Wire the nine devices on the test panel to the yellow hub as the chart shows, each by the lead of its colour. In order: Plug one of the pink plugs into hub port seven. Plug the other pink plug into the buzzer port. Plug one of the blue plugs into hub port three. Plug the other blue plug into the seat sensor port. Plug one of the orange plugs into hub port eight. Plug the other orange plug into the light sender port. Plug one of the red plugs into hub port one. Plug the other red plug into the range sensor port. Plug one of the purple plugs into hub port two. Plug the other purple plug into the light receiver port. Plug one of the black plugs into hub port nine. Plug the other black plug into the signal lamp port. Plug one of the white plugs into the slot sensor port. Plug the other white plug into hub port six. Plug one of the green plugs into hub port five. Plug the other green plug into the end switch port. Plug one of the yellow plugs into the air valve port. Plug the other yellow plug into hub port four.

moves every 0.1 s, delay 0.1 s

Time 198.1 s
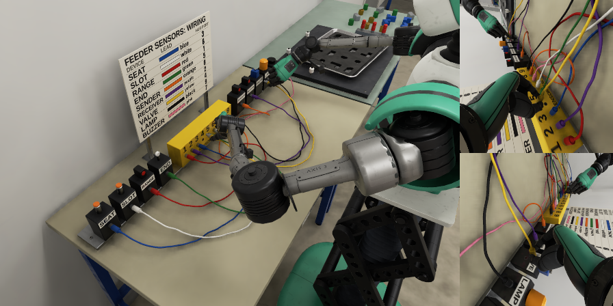C543 R542687555445571543452515413003t517535624i515560626m507545563r490543556l478542551e650623520 L486686468438573530446489416002t515465624i516441625m507455563r490458556l478458551e515624356

R495517503e485506498 L496518504
R496515502 L496516503
R497512501 L497512502
R498506501 L498506501
hold
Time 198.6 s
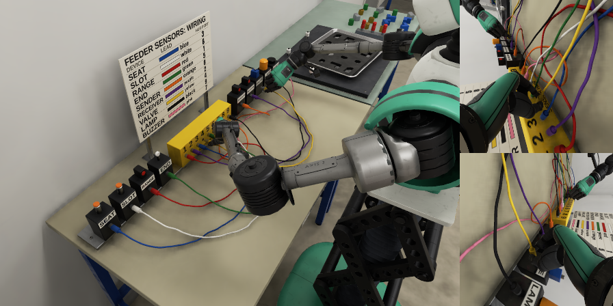C543 R540695556444572540457515411003t517535624i515560626m507545563r490543556l478542551e642627519 L484694470440575528446489416002t515465624i516441625m507455563r490458556l478458551e516626361

Rt499508498i502489497
hold
hold
hold
R499500499500505500500 L500500500502498502500
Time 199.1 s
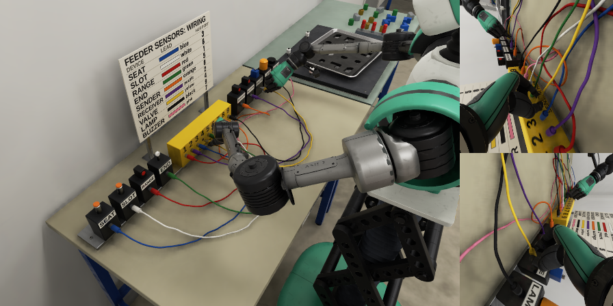C543 R540695556444572540457515411003t515534624i516559626m507545563r490543556l478542551e642628518 L484694470440575529446489416002t515465624i516441625m507455563r490458556l478458551e516626361

R498500499500508501500 L499500501503497504500
R497500499500506501500 L499500502
R497500501500503500500 L497499502501499502500
R496500503 L496499503
R495499503 L495500503
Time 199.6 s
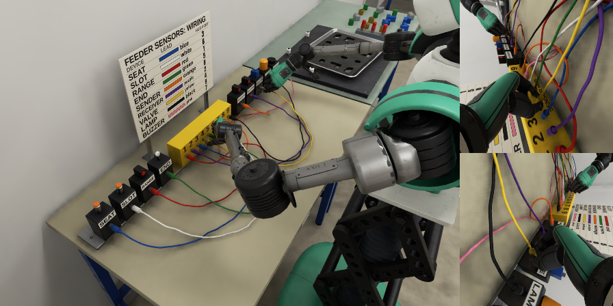C543 R539696557447572545449515415003t515534624i516559626m507545563r490543556l478542551e643628519 L483694471436571529449489415002t515465624i516441625m507455563r490458556l478458551e517628361

hold
R499499501
Rt500511497i501489496
Rt500509497i501491497
Rt500511497i502489496 Lt501479492i503520492r499499500
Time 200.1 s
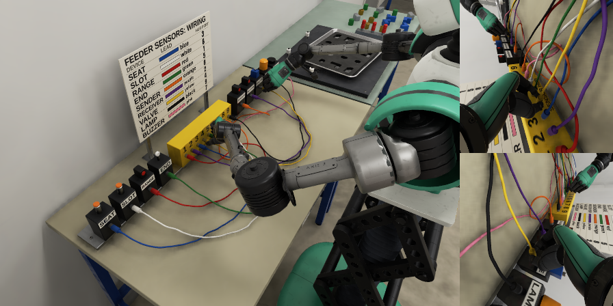C543 R538695557447572545449515415003t515534624i516558626m507545563r490543556l478542551e642628518 L482694471436571529449489415002t515465624i516441625m507455563r490458556l478458551e517628362

R497500502t501516495i503484494l500500501 L497500501t502472488i505527488
R495501502 L495500502t502471487i505528487
R494500503 L493500503i506528486
R493500503t501519493i503481492l501500500 L493501503
R493500504t501522491i504478490 L492501504
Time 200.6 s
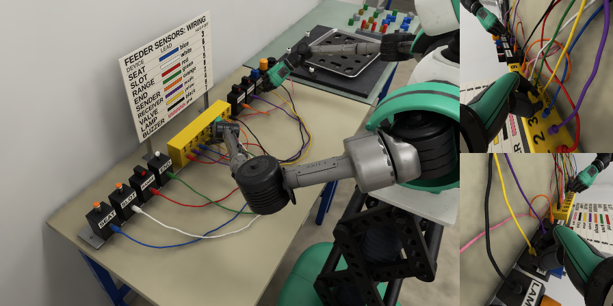C543 R537696558447572545449515415002t516535624i516558626m507545563r490543556l478542551e640628518 L481694472436571529449489415001t515464624i516441625m507455563r490457556l478458551e517627363

R492500504t501525490i504475489 L491501504
R492500505t501527488i506472487 L491501504
R491501505t500529487i506469485 L491501504
R491501506 L491501504
R491501505 L491501504
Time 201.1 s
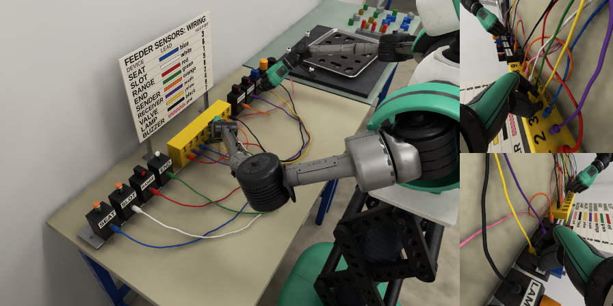C543 R535695558447572544449515415001t517535624i516558626m507545563r490543556l478542551e638629518 L480694473436572529449489415001t516464624i516442625m507455563r490457556l478458551e517627365

hold
R493501504
R497501502 L495501502e498496500
R500501500 L499501499
R500501499
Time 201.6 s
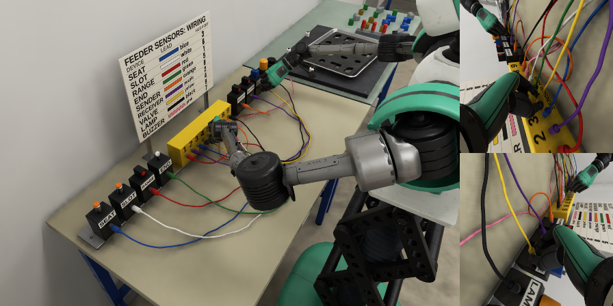C543 R536695558447572545449515415001t516535624i516558626m507545563r490543556l478542551e637629518 L480694472436571529449489415001t516464624i516442625m507455563r490457556l478458551e516626365

hold
L498500500
hold
Rt501523491i504477490 Lt502477491i504521491
Rt500508497i501492497 Lt500492498i501507498
Rt500499500i500501500 Lt500501500i500499500
Rt500499500i500501500 Lt500501500i500499500
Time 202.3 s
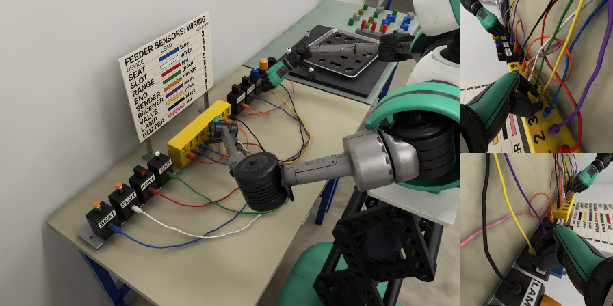C543 R536696558447572545449515415003t516534624i516558626m507545563r490543556l478542551e639629518 L480694472436571529449489415002t515465624i516441625m507455563r490457556l478458551e516626364

R499500500t500499500i500502500 Lt500502500i500499500
Rt500499500i500502500 Lt500502500i500498500
Rt500496500i500506500m500500502r500499501l500499501 Lt500503500i499497500
Rt499493500i499507500m500501504r500500503l500500503
Rm500499505r500498506l500499504 Li499497500
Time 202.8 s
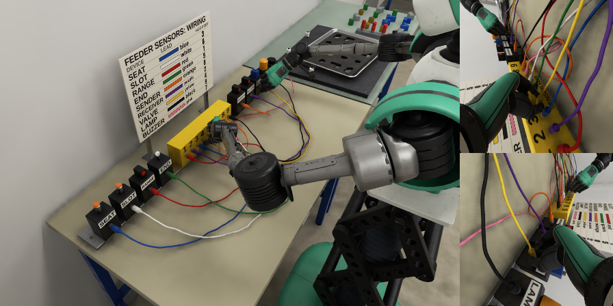C543 R535696558447572545449515415009t516530624i516563626m507545564r490543557l478541552e639629518 L480694472436571529449489415007t515469624i516439625m507455563r490457556l478458551e516626364

Rt499498500m500498507r500499503l501497504
Rr500497504l501498504 Li499497500
Rt500501500m499499505r500498504l500499504 Lt500501500
R501499500 L501500500i499496500
R504495497i500499499r500500502l500500502 L505495498
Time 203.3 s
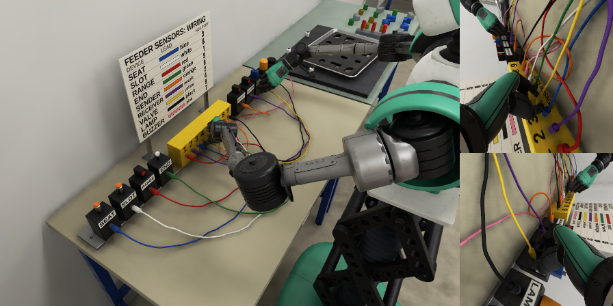C543 R535696558447572545449515415014t515526624i515568626m506543573r490539564l478539558e639629518 L480694472436571529449489415007t515469624i515438625m507455563r490457556l478458551e516626364

R509489493r500501501 L510489496t500502500
R516479487m500501501r500501501 L518479491m500500501
R523471483e537477507 L524470486t500504500i500499500m500499503r500502504l500501501
R527466481e539472506 L527465483m500501507r500501504l501502505
R528464482 L526463481m500501504r500502507l500502504
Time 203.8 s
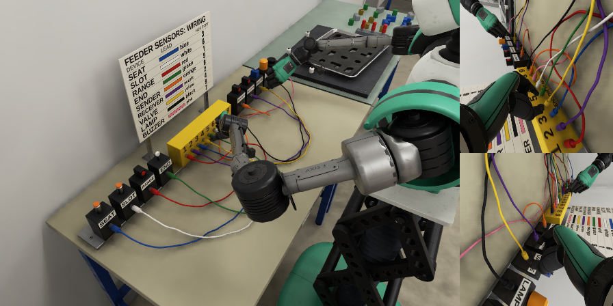C543 R543686553447572545449515415014t515526624i515567625m506544574r490540566l478539560e650623520 L488684468436571529449489415013t515472624i515434625m507455565r490459558l478459551e516625356

R528465483 L525464481m500501506l501502506
R526466485 L523466482m500500505r500501505
R520474488 L517473486r500500502l501500504
R513483492 L512482490r500500502
R506491497 L506492495m500500501
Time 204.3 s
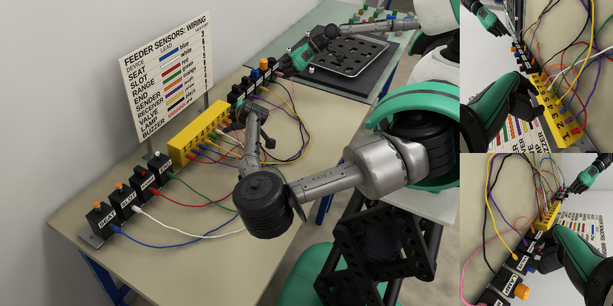C543 R556670545447572545449515415014t515526624i515567625m506544574r490540566l478539560e668609520 L500668459436571529449489415014t515473624i515433625m507456573r490460565l479461559e515620344

hold
L499500500
hold
hold
hold
